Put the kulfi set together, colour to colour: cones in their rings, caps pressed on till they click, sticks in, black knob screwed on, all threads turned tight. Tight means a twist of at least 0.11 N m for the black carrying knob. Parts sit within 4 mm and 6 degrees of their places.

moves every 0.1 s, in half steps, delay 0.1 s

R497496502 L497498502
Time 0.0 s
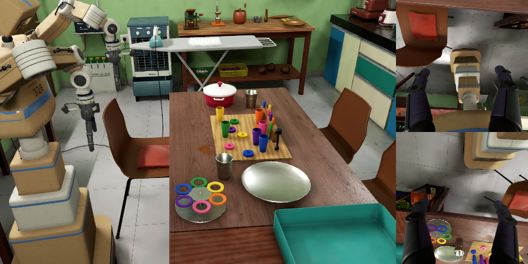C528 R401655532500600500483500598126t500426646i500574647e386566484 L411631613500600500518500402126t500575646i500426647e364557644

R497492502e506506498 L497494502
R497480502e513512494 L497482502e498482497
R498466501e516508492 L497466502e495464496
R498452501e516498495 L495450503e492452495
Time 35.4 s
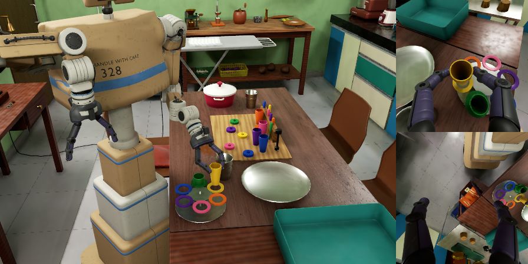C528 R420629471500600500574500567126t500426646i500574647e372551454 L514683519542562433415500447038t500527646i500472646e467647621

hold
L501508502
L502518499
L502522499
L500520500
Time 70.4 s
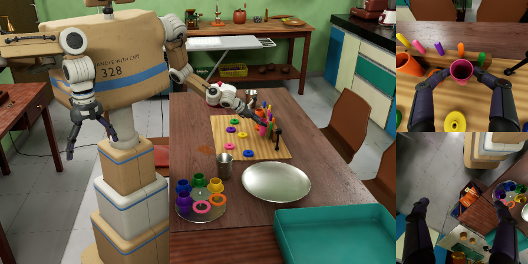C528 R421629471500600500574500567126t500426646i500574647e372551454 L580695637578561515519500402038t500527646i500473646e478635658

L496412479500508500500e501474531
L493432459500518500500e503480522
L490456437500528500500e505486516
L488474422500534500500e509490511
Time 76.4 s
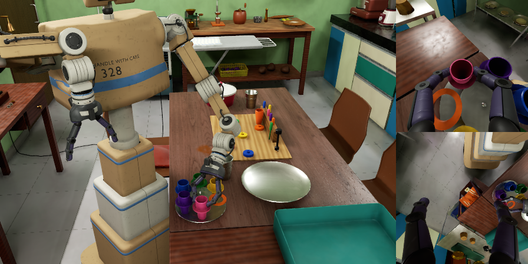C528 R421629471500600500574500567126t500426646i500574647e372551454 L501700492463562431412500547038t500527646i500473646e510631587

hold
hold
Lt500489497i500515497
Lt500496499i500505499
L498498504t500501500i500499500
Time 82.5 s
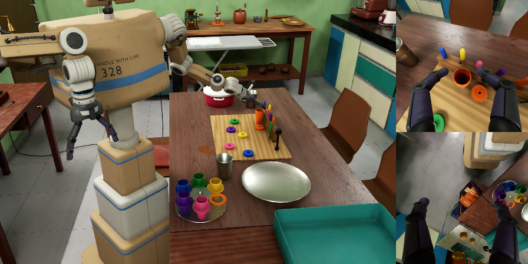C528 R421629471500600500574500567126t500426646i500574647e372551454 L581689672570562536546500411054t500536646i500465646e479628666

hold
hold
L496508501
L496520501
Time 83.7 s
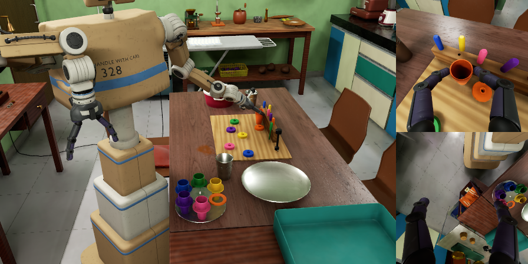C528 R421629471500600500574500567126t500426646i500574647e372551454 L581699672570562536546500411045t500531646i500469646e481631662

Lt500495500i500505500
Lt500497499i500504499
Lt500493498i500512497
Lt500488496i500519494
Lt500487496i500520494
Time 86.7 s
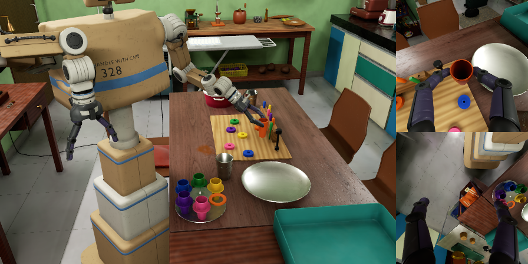C528 R421629471500600500574500567126t500426646i500574647e372551454 L568672587573562471463501407038t500527646i500472646e483635658

L456502395498532501500e523516466
L455502398498532501500e521516463
L450502401500532500500e517516460
L446502399500534500500
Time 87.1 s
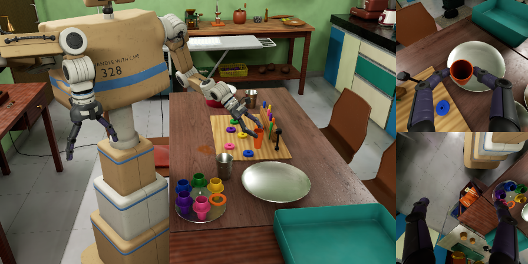C528 R421629471500600500574500567126t500426646i500574647e372551454 L560673565565562456443501418038t500527646i500472646e487638650

L445502400498534501500
L442502404498534501500
L439502406498532501500
L437504407500532500500e517514449
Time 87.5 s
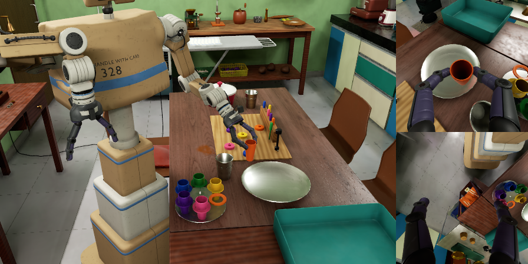C528 R421629471500600500574500567126t500426646i500574647e372551454 L548674544553562442425501433038t500527646i500472646e489642641

L436502408500534500500e519510449
L431502409500536500500e517510446
L429502413498534501500e512508442
L428504415499534503500
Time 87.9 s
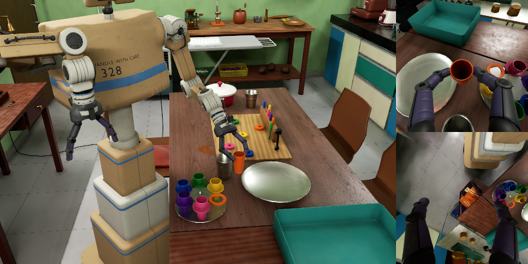C528 R421629471500600500574500567126t500426646i500574647e372551454 L534675524538562431412501453038t500527646i500472646e492644631

L434502424499536503500
L439504432500536500500
L448510446500528500500
L455516453498520501500
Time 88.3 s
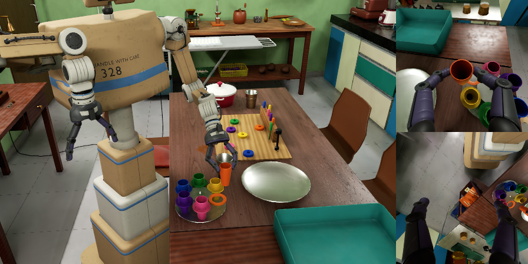C528 R421629471500600500574500567126t500426646i500574647e372551454 L521677508520562425403501475038t500527646i500472646e494645619

L469524467
L481526481
L491518494500500500500
hold
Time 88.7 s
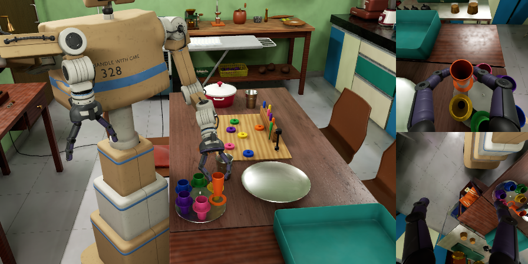C528 R421629471500600500574500567126t500426646i500574647e372551454 L515682502515562423402500481038t500527646i500472646e493646613

L499498503
hold
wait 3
L501498504
hold
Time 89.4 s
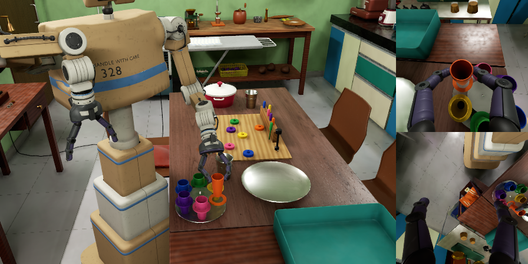C528 R421629471500600500574500567126t500426646i500574647e372551454 L515682502515562423402501481038t500527646i500472646e493646613

hold
hold
L501508502497500502500
L503520501495500503500
L501522502
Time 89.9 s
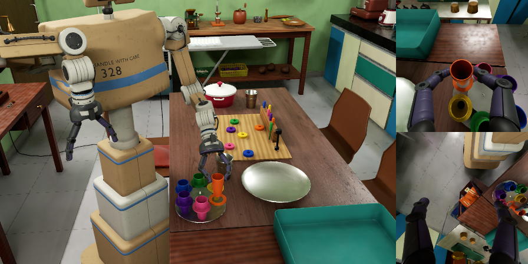C528 R421629471500600500574500567126t500426646i500574647e372551454 L515683502515562423402500481038t500527646i500472646e493646613

L499520503497500499500
L499526503e503498498
L498534501
L501544502
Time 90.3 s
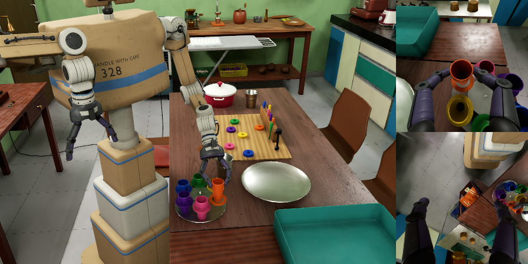C528 R421629471500600500574500567126t500426646i500574647e372551454 L515689502514560422402499481038t500527646i500472646e492646614

L498552501
L499542503
L499524503
L499510503
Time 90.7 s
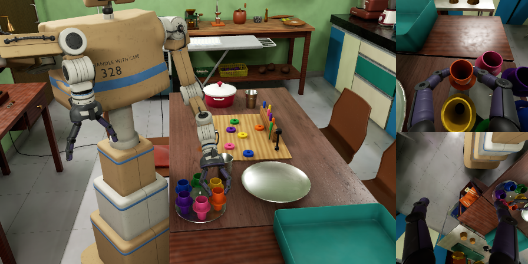C528 R421629471500600500574500567126t500426646i500574647e372551454 L515698501514560421402499481038t500527646i500472646e491646612

L499500503
hold
hold
Lt500490497i500515496
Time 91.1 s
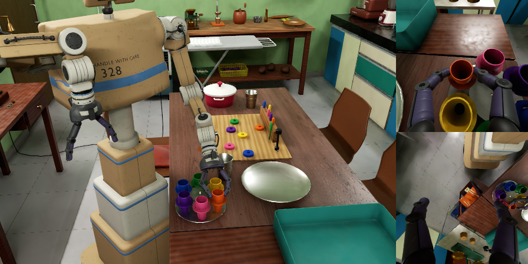C528 R421629471500600500574500567126t500426646i500574647e372551454 L515700502514560421402499481038t500527646i500472646e491646611

Lt500497499i500505499
Lt500501500i500499500
Lt500503500i500497500
Lt500503500i500496500
hold
Lt500502500i500499500
Lt500502500i500499500
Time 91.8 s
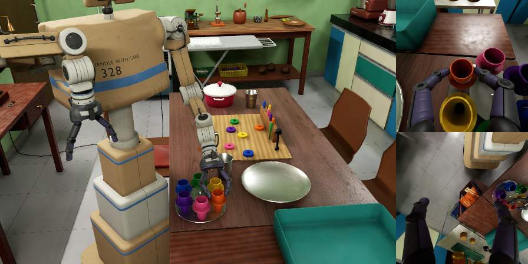C528 R421629471500600500574500567126t500426646i500574647e372551454 L515700502514560422402499481046t500531646i500468646e491646611

hold
hold
L499480503
L501462509t500506500i500493500
L507444529500496500500
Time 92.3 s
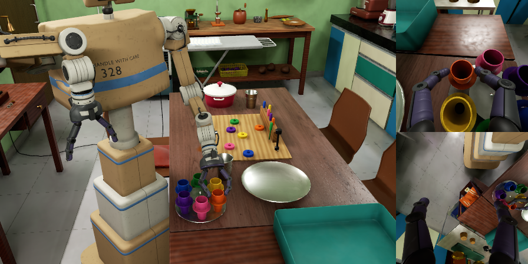C528 R421629471500600500574500567126t500426646i500574647e372551454 L515698502515560422402499481049t500533646i500468646e491646612

L511436550500492500500
L515438567500480500500e491500563
L515450574500470500500t500501500
L518456586500464500500
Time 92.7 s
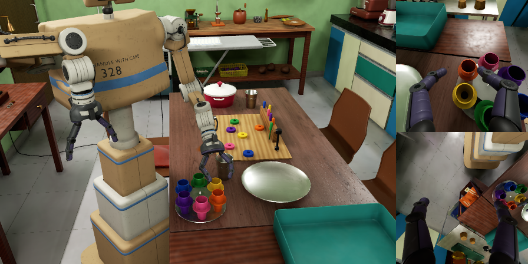C528 R421629471500600500574500567126t500426646i500574647e372551454 L518686512522561424404499472061t500539646i500461646e490646621

L520456597500464500500
L522454603500464500500
L523456605500464500500
L521458606500462500500
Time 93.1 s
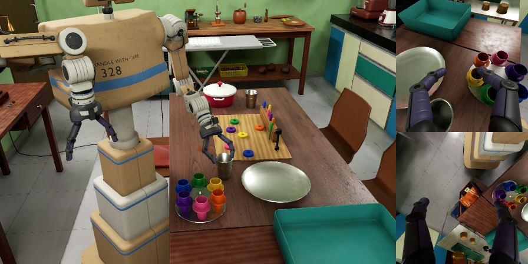C528 R421629471500600500574500567126t500426646i500574647e372551454 L522677532539561431414498449061t500539646i500461646e482645636

L521462606502462499500
L522476610502462499500
L520494611501462497500
L520518611501460497500
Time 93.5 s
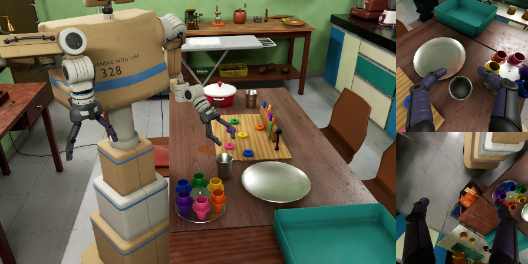C528 R421629471500600500574500567126t500426646i500574647e372551454 L527671554555561443429498430061t500539646i500461646e469642646

L517538606502460499500
L516554602502462499500e464478528
L513562597502464499500e475480524
L513566597502464499500
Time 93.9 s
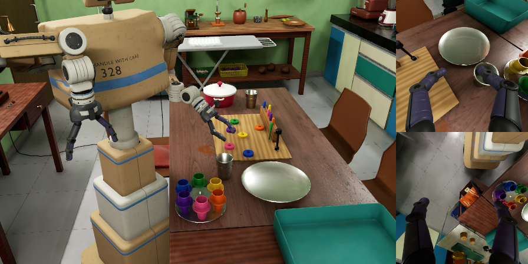C528 R420629471500600500574500567126t500426646i500574647e372551454 L530679575568561460450499414061t500539646i500461646e459636654

L512564595502466499500
L511564593503468501500
L512562592503470501500
L511564591500470500500
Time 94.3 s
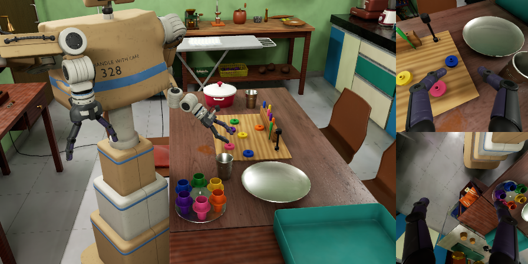C528 R421629471500600500574500567126t500426646i500574647e372551454 L533693594575562477471500404061t500539646i500461646e455633657

L510558584500470500500
L506544565500476500500
L505528544503484501500
L501512521
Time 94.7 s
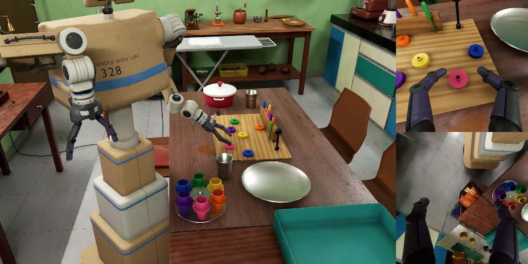C528 R421629471500600500574500567126t500426646i500574647e372551454 L535704610579561491489499401061t500539646i500461646e454633656

hold
L499498503
hold
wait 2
L498510501
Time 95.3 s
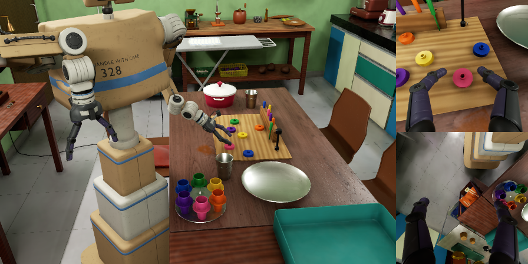C528 R421629471500600500574500567126t500426646i500574647e372551454 L535705612578562493491500400061t500539646i500461646e453633656

L498522501
L497532502
L498536504e511512488
L498532501e514512489
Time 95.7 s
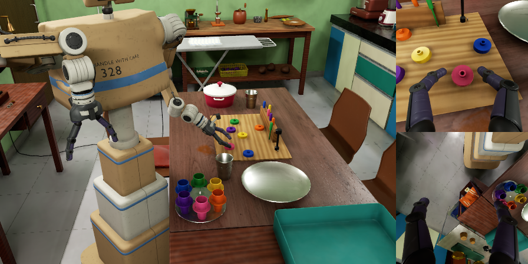C528 R421629471500600500574500567126t500426646i500574647e372551454 L535710612579561493491501400061t500539646i500461646e454634654

L498524501t500495500i500505500
L498514501
hold
L498504504t500495500i500505500
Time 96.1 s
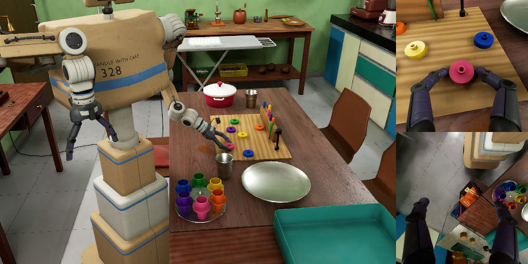C528 R421629471500600500574500567126t500426646i500574647e372551454 L535714611579561493491500400055t500536646i500465646e456636652

hold
Li500504500
Lt500495500i500505500
hold
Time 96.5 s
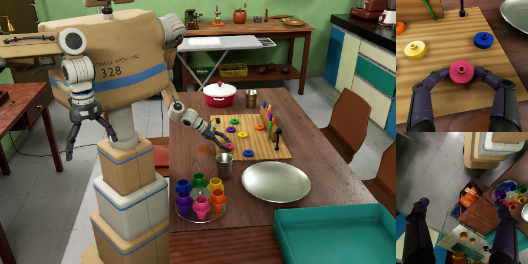C528 R420629471500600500574500567126t500426646i500574647e372551454 L535714611579561492491500400051t500535646i500467646e456636652

Lt500495500
Lt500499500i500504500
Lt500501500i500504500
L499504506501500502500i500504500
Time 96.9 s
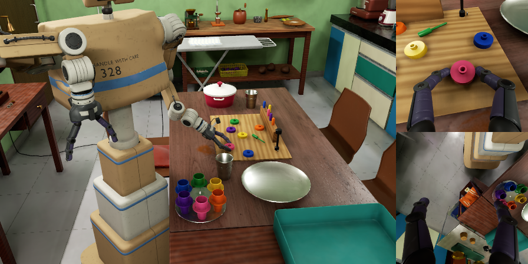C528 R420629471500600500574500567126t500426646i500574647e372551454 L535714611579561492491500400048t500534646i500470646e456636652

Lt500499500i500505500
Lt500499500
Lt500499500i500505500
L500498500t500497499i500503499
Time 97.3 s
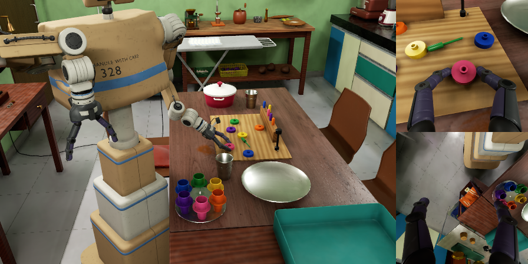C528 R420629471500600500574500567126t500426646i500574647e372551454 L535714612579561493491500400048t500536646i500472647e456636652

L498484494t500492499i500511498
L496466483t500487497i500517495
L492446465500504500500t500486497i500519494
L492438451500512500500t500485497i500520494
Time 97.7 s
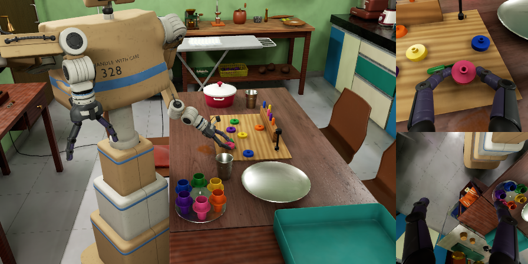C528 R421629471500600500574500567126t500426646i500574647e372551454 L535710609578562493490500400044t500534646i500473646e455636652

L492440443499524498500
L491444439499532498500
L490442430499536498500
L488438422499536498500
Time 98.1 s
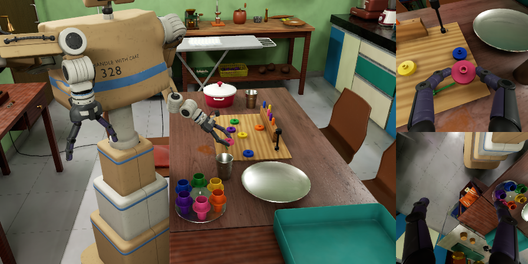C528 R421629471500600500574500567126t500426646i500574647e372551454 L533698596576562479473500404044t500533646i500473646e454634655

L486434416499534498500e526502507
L485434414499534498500
L484432413499534498500
L482434414500532500500
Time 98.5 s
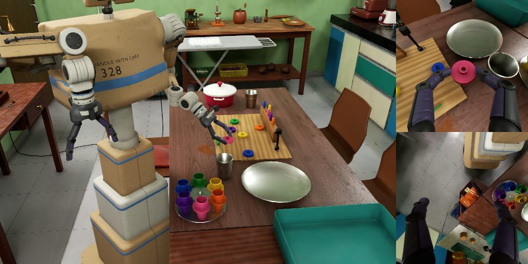C528 R421629471500600500574500567126t500426646i500574647e372551454 L530685579569561461451500413044t500533646i500473646e459634657

L483434411498532501500
L481440412497532499500
L478450407499534498500
L476462404500536500500
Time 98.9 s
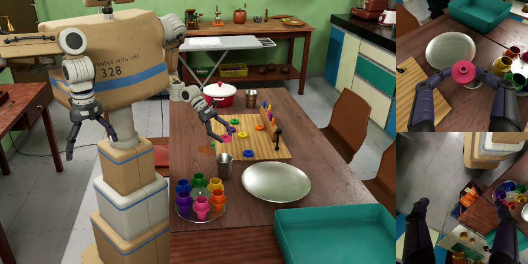C528 R421629471500600500574500567126t500426646i500574647e372551454 L526673560559561447433500426044t500533646i500473646e463638651

L473478396500538500500
L471496397497538499500
L471514400497538499500
L468528404498538501500
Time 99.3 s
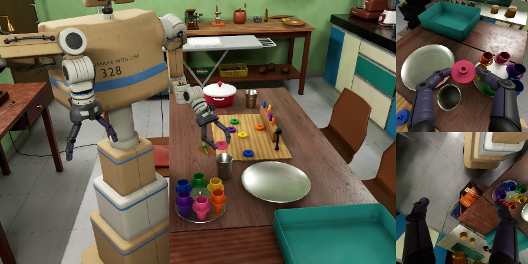C528 R421629471500600500574500567126t500426646i500574647e372551454 L520669538544560433416501446044t500533646i500473646e474644641

L466536403499538503500
L464538404499538503500
L462536405498536501500
L462538405498536501500
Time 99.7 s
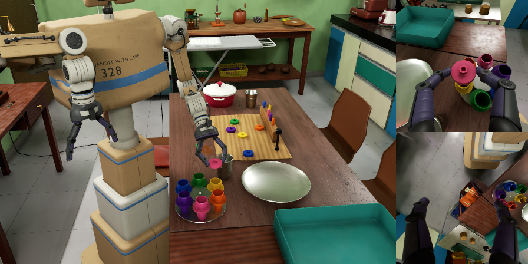C528 R421629471500600500574500567126t500426646i500574647e372551454 L513677517525560424405501469043t500533646i500473646e487646630

L461538406499534503500e534498413
L461536406499534503500
L460534409500534500500
L463530421498530501500
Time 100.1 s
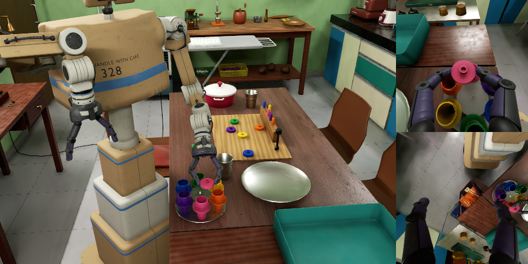C528 R421629471500600500574500567126t500426646i500574647e372551454 L505685497507560420400502493043t500533646i500473646e493645613

L472522442499522503500
L483514466499514503500
L492504488
L497500499
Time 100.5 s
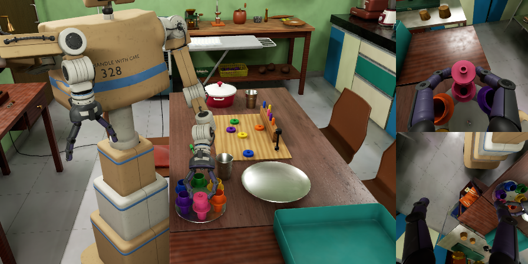C528 R420629471500600500574500567126t500426646i500574647e372551454 L500689486495560420400501507043t500533646i500473646e495643599

hold
hold
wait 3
L503500515
L506504527
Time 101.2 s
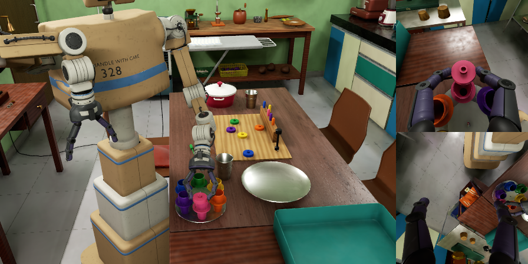C528 R420629471500600500574500567126t500426646i500574647e372551454 L500689486495560420400501507043t500533646i500473646e495642598

L507510533
L506514532
L504516521
L502514511
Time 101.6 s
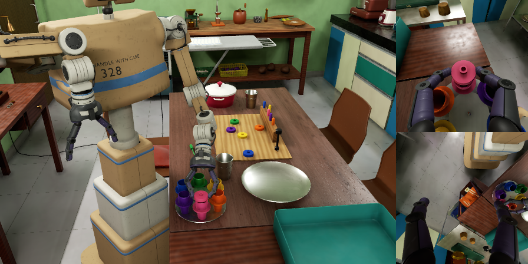C528 R420629471500600500574500567126t500426646i500574647e372551454 L501691491495560420400501507043t500533646i500473646e496644603

L501514504
L499514503
L499514503
L499510503
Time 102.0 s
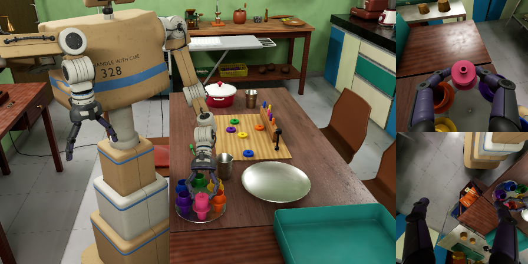C528 R421629471500600500574500567126t500426646i500574647e372551454 L502695492495560420400501507043t500533646i500473646e495644604

L499504503
hold
L499500503
hold
Lt500490498i500516496
Lt500497500i500505499
Lt500501500i500499500
Lt500503500i500497500
Lt500504500i500496500
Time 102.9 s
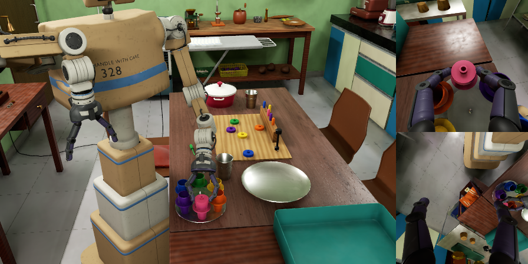C528 R421629471500600500574500567126t500426646i500574647e372551454 L502697492495560420400501507046t500534646i500472646e495644603

hold
Lt500501500i500495500
Lt500498500
L499494503
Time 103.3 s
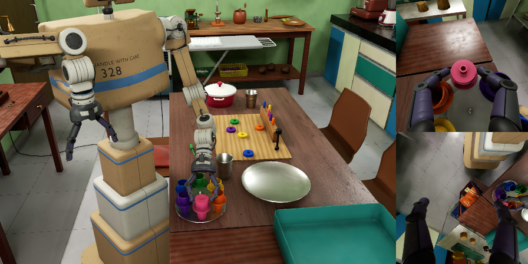C528 R421629471500600500574500567126t500426646i500574647e372551454 L502697492495560420400501507053t500538646i500468646e495644603

L499484503i500498500
L504474502
L520468501
L535470499
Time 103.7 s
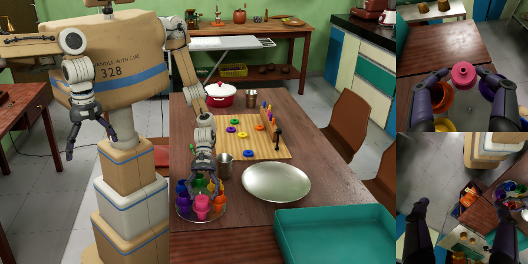C528 R420629471500600500574500567126t500426646i500574647e372551454 L502695492495560420400501507054t500536646i500465646e495644604

L539480498
L533492500
L518506502
L507516503
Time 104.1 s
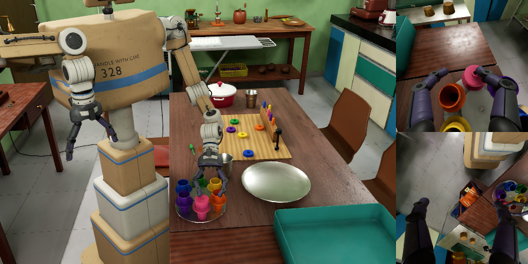C528 R421629471500600500574500567126t500426646i500574647e372551454 L509691492495560420400501507054t500536646i500465646e499642603

L501524504
L500530507
L499536510
L500542512
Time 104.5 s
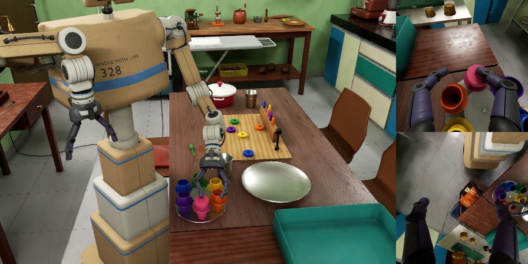C528 R420629471500600500574500567126t500426646i500574647e372551454 L510692491494558419400499507054t500536645i500465646e500642602

L500544512
L500546512t500499502
hold
L499546513
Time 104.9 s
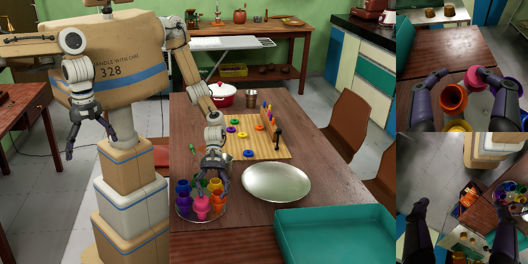C528 R420629471500600500574500567126t500426646i500574647e372551454 L510692491492556418400497507055t500537645i500465646e500641601

Lt500498502
L498546511511500488500
Lt500497502
L498544511e497500499
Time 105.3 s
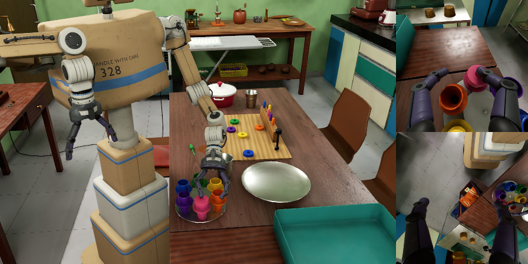C528 R420629471500600500574500567126t500426646i500574647e372551454 L510692491492556418400496507055t500537646i500465646e500641601

L499530513
L503512515t500501502i500496500
L517488530508498487500t500502501
L532468549505494490500
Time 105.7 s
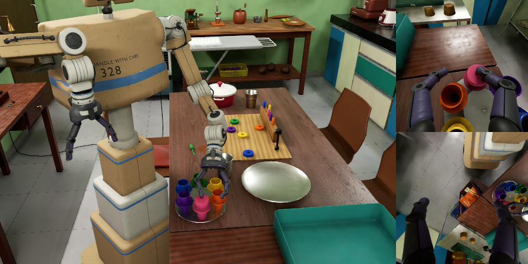C528 R420629471500600500574500567126t500426646i500574647e372551454 L510692492492558419400496507056t500537647i500465646e501641602

L542458561500482493500t500501499
L546470568499470496500
L554484575501464497500t500501499
L561490579501462497500
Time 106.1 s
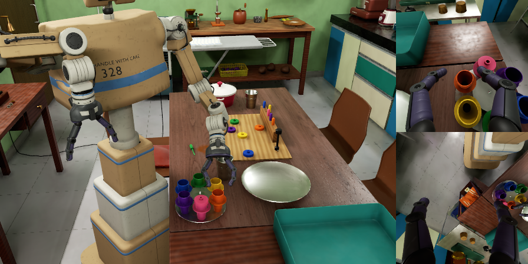C528 R421629471500600500574500567126t500426646i500574647e372551454 L518687503504560420400500495060t500539647i500462646e501643614

L565494589500462500500e485500572
L564494594500462500500e485496572
L558494596500462500500e480494568
L553494597499462498500
